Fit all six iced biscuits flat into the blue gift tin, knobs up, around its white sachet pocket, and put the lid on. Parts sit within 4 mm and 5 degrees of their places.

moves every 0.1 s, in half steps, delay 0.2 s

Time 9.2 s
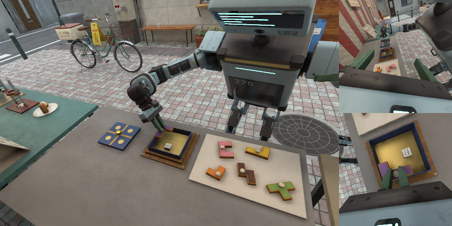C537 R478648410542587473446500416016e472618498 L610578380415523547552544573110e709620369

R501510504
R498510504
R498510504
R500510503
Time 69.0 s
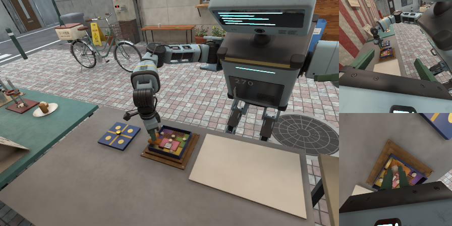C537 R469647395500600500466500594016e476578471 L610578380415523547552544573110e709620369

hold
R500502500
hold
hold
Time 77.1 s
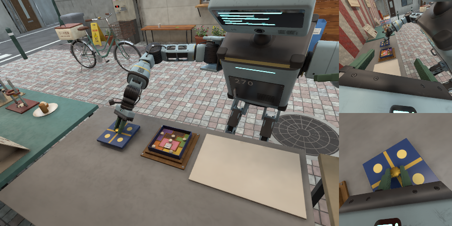C537 R415651423454574452428500570025e471590517 L610578380415523547552544573110e709620369

R528438496
R562460492e506486518
R594482491e505490516
R608496490
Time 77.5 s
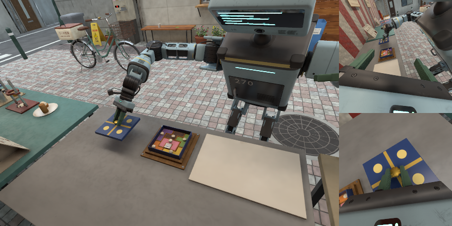C537 R423641422454574452428500570025e472587521 L610578380415523547552544573110e709620369

R610500489500502500500
R611502487
R613502486
R611502487e495486471
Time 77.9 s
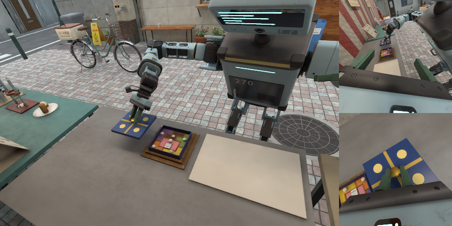C537 R450640420453574452429500571025e472587522 L610578380415523547552544573110e709620369

R610502489e493482462
R600504489e493486455
R585510490e493490452
R555516493
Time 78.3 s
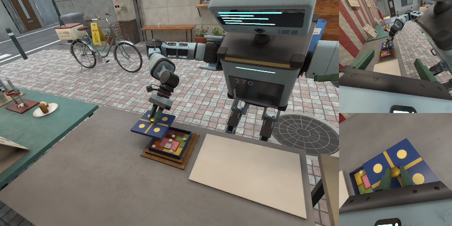C537 R470640417453574452429500571025e471584514 L610578380415523547552544573110e709620369

R526520498
R510514500
R504508499
hold
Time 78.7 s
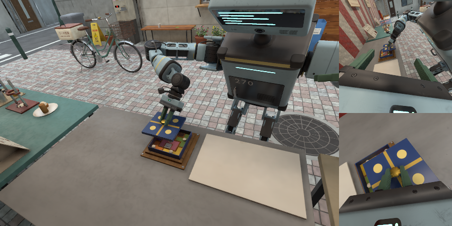C537 R478644416453574452429500571025e470584509 L610578380415523547552544573110e709620369

hold
hold
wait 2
R504500489500502500500
R509500473
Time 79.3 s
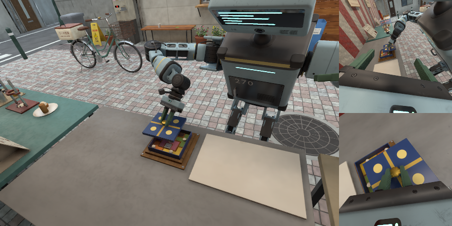C537 R479644416453574452429500571025e470584509 L610578380415523547552544573110e709620369

R515500458
R519500450e503488435
R520502447e506486432
R518502448
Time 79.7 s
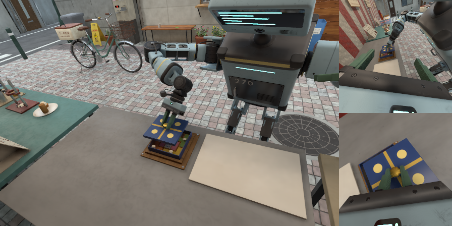C537 R481644408452574453430500571025e470582498 L610578380415523547552544573110e709620369

R512510463
R507514480
R504510492
hold
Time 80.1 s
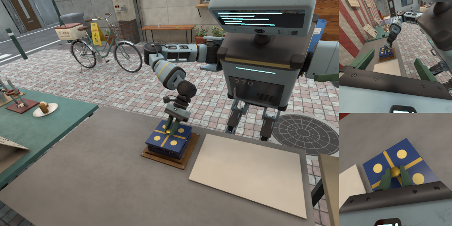C537 R484647399452574453430500571025e471582488 L610578380415523547552544573110e709620369

R500500500
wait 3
R500502500
R500506500
R500510500
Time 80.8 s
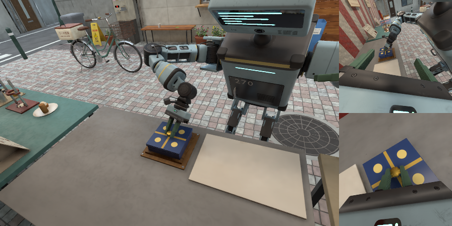C537 R484647399452574453430500571025e471582487 L610578380415523547552544573110e709620369

R500510500
R500510500
R500512500
R500512500502500499500
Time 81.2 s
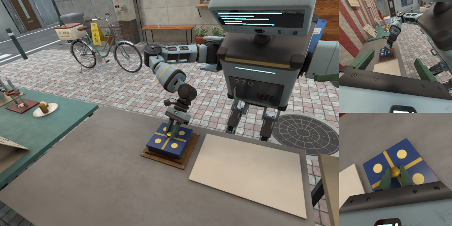C537 R484650399452574452429500571025e471584487 L610578380415523547552544573110e709620369

R500510500
R500510500
R500510500
R501516502
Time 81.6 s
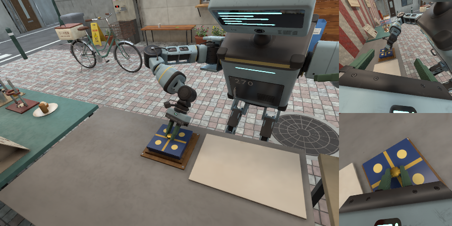C537 R484651399452574453429500571025e471585486 L610578381415523547552544573110e709620369

R500500500
hold
hold
hold
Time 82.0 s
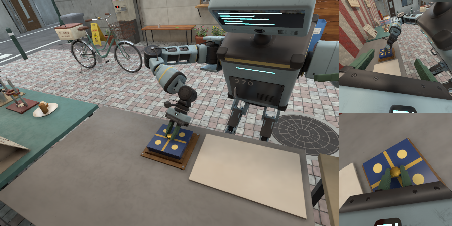C537 R484651399453574453429500571025e471585486 L610578380415522547552544573110e709620369

R500500500500500500504
hold
R500502500500500500530
hold
hold
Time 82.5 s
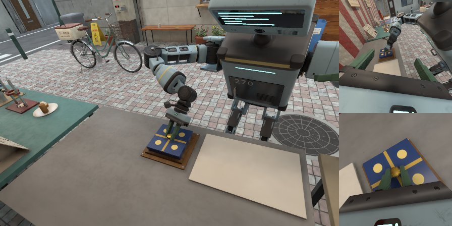C537 R484651399453574452429500571039e471585486 L610578380415523547552544573110e709620369

hold
R500500503
R502490503
R505476504
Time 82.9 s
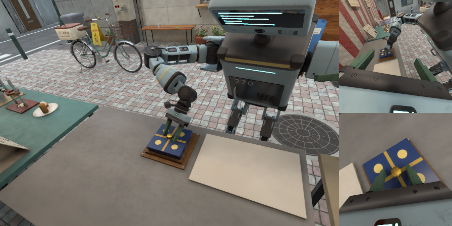C537 R484651399452574453429500571055e471585486 L610578380415523547552544573110e709620369

R508460507
R510446513
R515436516e503462518
R518432517
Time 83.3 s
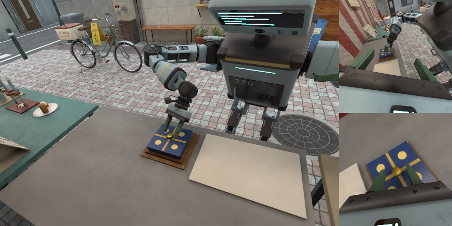C537 R486643401453574453429500571055e471582489 L610578380415523547552544573110e709620369

R519434518
R517438519
R515450516
R511466511
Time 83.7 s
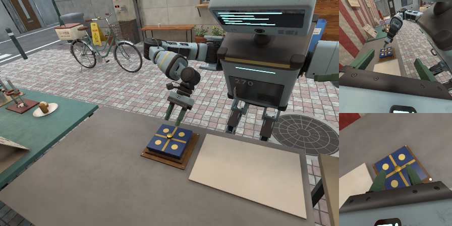C537 R490628405453574452429500571055e472575493 L610578380415522547552544573110e709620369

R505482504
hold
hold
hold
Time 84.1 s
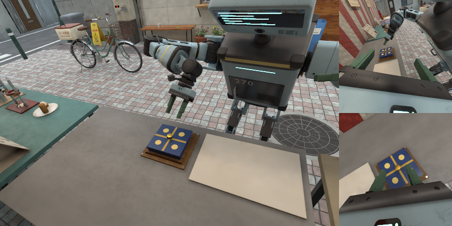C537 R491624406453574453429500571055e472573494 L610578380415522547552544573110e709620369

hold
hold
hold
hold
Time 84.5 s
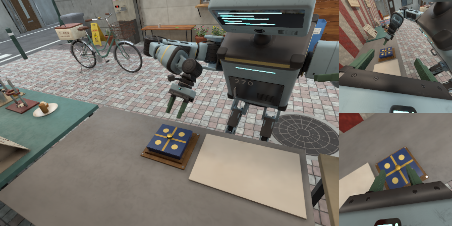C537 R491624406453574453429500571055e472573494 L610578380415523547552544573110e709620369

hold
hold
hold
hold
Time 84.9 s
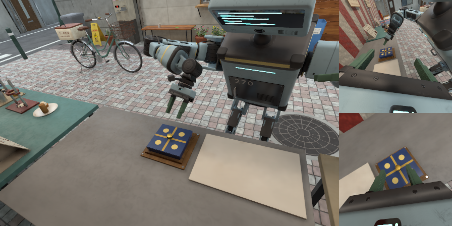C537 R491624406453574453429500571055e472573494 L610578380415523547552544573110e709620369

done
